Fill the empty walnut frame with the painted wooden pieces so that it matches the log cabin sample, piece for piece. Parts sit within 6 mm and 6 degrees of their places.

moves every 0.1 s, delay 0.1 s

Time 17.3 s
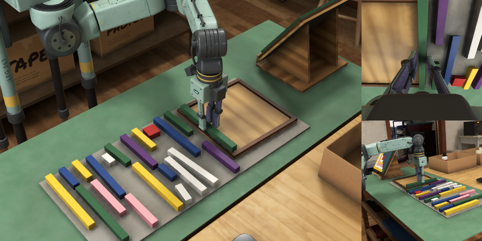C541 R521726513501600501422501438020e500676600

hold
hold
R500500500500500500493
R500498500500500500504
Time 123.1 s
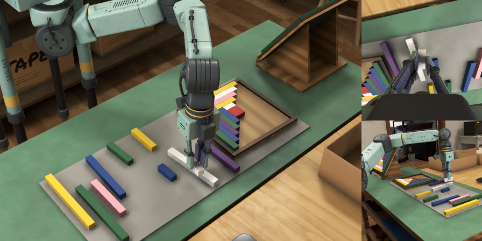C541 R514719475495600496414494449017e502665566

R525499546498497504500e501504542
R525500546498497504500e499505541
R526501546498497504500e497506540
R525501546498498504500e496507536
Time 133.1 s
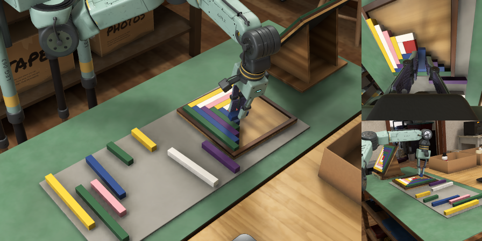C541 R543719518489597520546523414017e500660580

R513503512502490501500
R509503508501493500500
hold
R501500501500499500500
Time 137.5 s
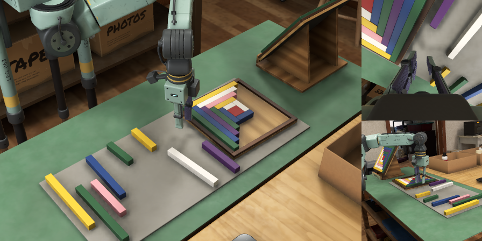C541 R501722510504600508464509407024e498662596

R467500491497520502500
R468502491497520503500
R468504491497520503500
R471507493498518503500e504506494
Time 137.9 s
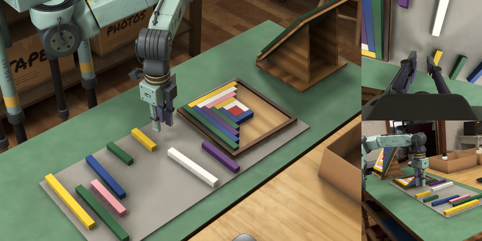C541 R488722507503600503439504421024e499665595

R475509494498515502500e504506494
R482508495499511502500
R489506497499507501500
hold
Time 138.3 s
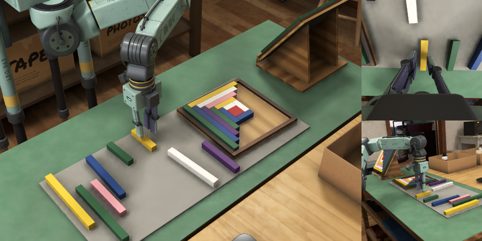C541 R479725504500600501424501435024e500667592

R498501500
hold
R500500500
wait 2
R500504500500500501500
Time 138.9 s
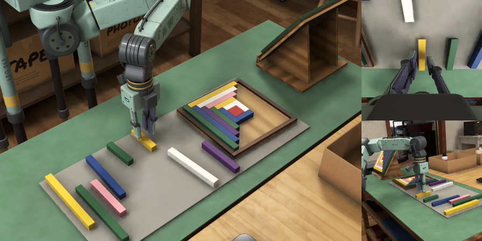C541 R478726504500600500423500436024e501668592

R500508500
R501510500
R500509500
R500506500
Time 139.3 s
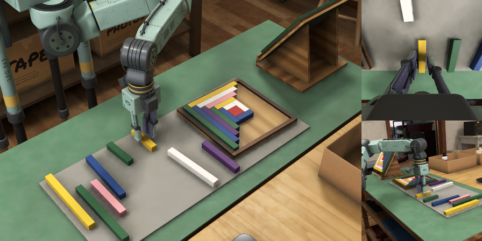C541 R478729504500600500423500436024e501670592

hold
hold
R500500500500500500489
hold
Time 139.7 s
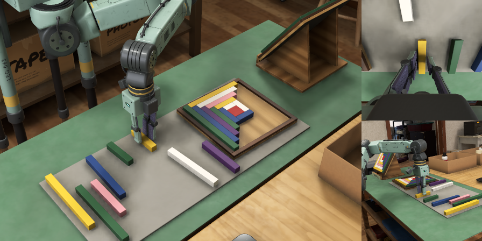C541 R478730504500600500423500436024e501671592

hold
hold
hold
R500500500500500500494
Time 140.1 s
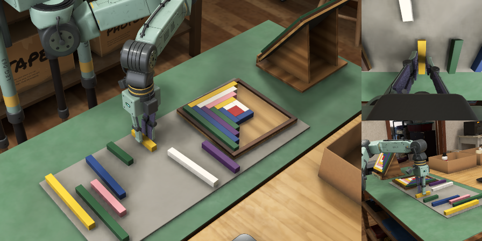C541 R478730504500600500423500436017e501671592

R500498500
R500489500
R501479500
R508476504e495489507
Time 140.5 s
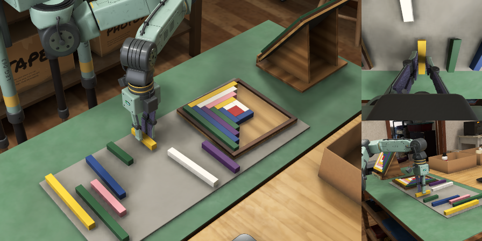C541 R478727504499600500423500436017e501670592

R517481508499500501500e494495514
R531488514498500503500e494506525
R541493520497501504500e494514529
R548496523497501504500e493516530
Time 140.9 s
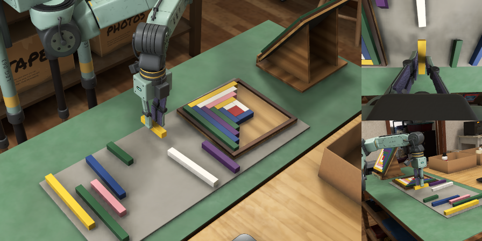C541 R487720508497600498423496436017e499669597

R549498523497500503500e493515526
R549500523497500503500e494515521
R549500523497501503500e495513517
R548501523497501503500e496513513
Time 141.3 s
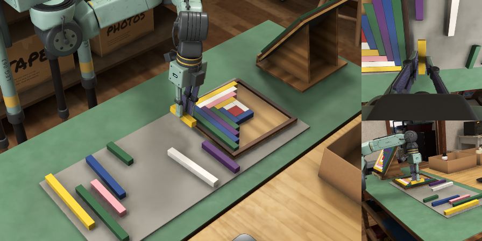C541 R507719518491599493423488437017e497675608

R549501523498500503500e498510507
R549500523498500503500e499508504
R548500523497501503500e501506500
R548501523497501503500e502507498
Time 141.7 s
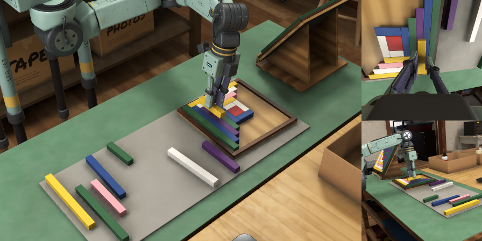C541 R527719527485598489423482438017e496680612

R547502522497500503500e504506494
R543504519498500502500e505499490
R536505517498501502500e503490491
R525503511e502490493
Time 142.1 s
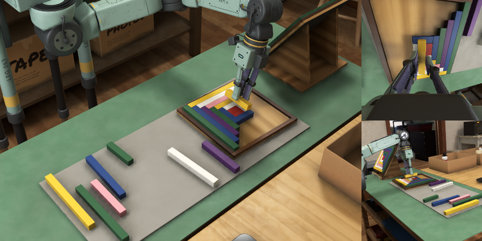C541 R546720536480597485424475440017e497682609

R517501507e502494494
R508502503
R503501501500500500500
hold
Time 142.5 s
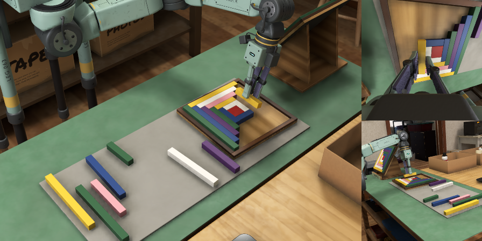C541 R552721539480597484424474441017e498680607

hold
hold
R500506500
R499512500
R499515500
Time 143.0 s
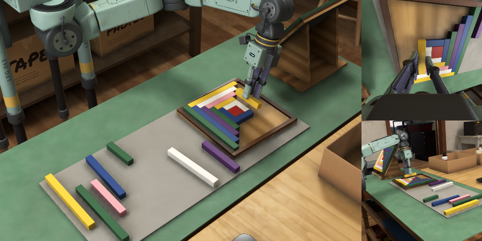C541 R552723539479597484424474441017e498680607

R500512500
R499508502
R498505503
hold
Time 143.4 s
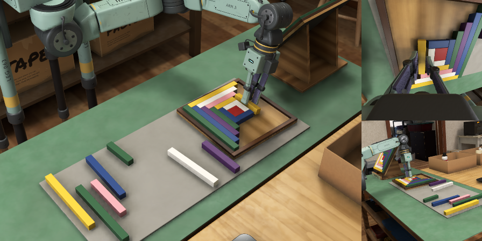C541 R551727539479597484424474441017e498683608

R499501500500500500510
R499501500500500500507
hold
hold
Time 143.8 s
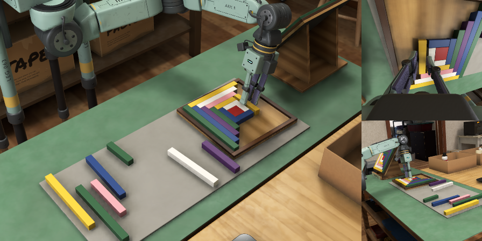C541 R551728539479597484424474441024e497684609

hold
R497500497
R493500495
R494500495
hold
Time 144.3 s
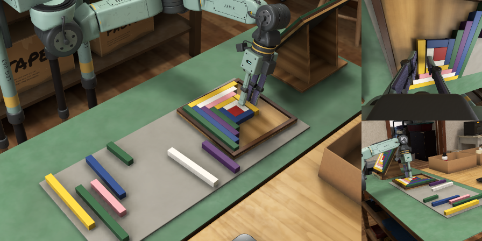C541 R550728538479597484424474441024e497684609

R501500500
R502498502
R505491504
R504485504e500489498
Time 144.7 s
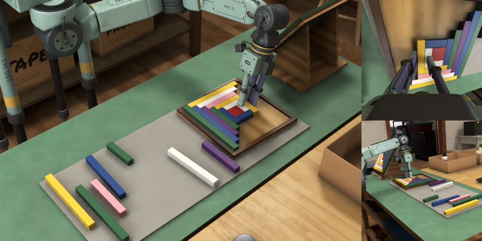C541 R550727538479597484424474441024e497683609

R492486496501499499500e498489502
R477491487e496492506
R464496479502499498500e494494509
R455497475503499497500e494494509
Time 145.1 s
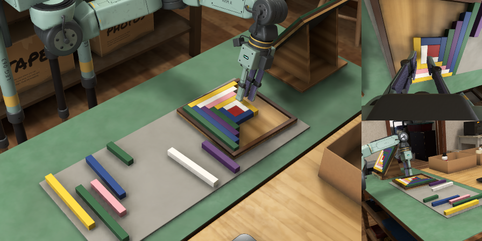C541 R546722537481597485424475440024e497680610

R450498472503498497500e495493507
R450499473502498497500e497492503
R451500473502498497500e500492497
R449500472502499498500e502490492
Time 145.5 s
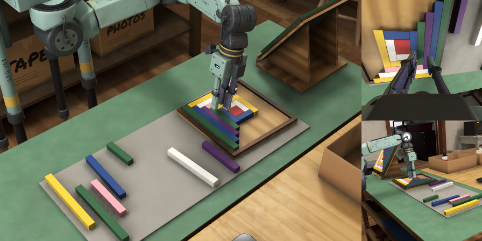C541 R527722526486598488425482437024e495677613

R450500471503498498500e504489488
R450500472503498498500e505486483
R450500472502499497500e506486479
R450499472502499497500e506483475
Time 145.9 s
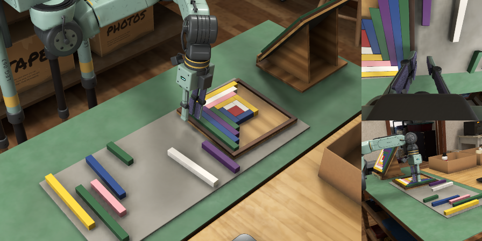C541 R506722515491599492426488434024e496672608

R451499472502498498500
R451500472503498498500
R451502473503498498500e506483461
R452504473503498498500e508492456
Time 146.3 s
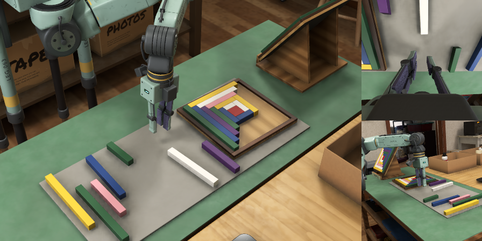C541 R483722502496600496427495432024e499663591

R457507476502499498500e509503456
R463509479501499498500e507505460
R474508485501499499500
R483505491
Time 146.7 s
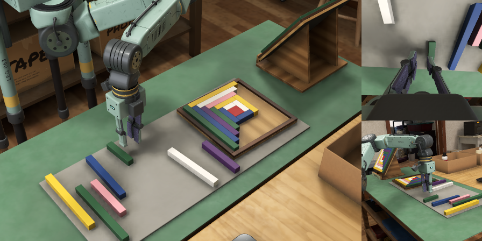C541 R468724493499600499428499431024e501663578

R492502496500500500500
hold
hold
hold
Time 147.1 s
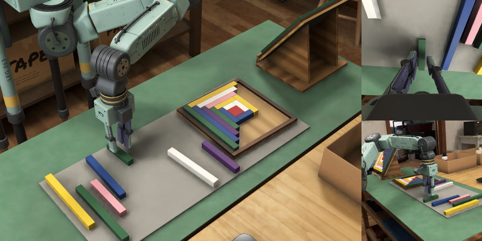C541 R463725491500600500428500430024e502663573

hold
R500505500
R500509500
R500511499
R500509499
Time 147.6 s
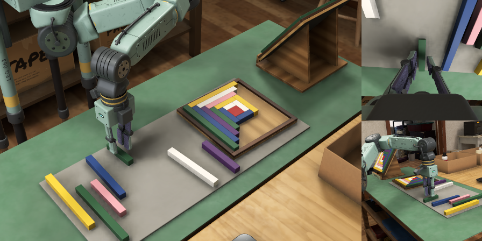C541 R463727491500600500428500430024e502664573

R500505500
hold
hold
R500500500500500500489
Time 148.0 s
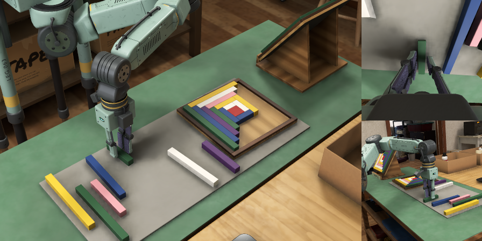C541 R463730491500600500428500430024e502665573

hold
hold
hold
hold
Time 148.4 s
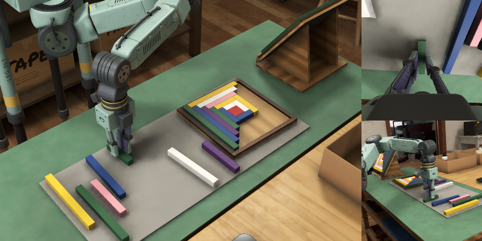C541 R463730491500600500428500430017e502665573

R500500500500500500494
R500494500
R500483500
R504477501500499500500
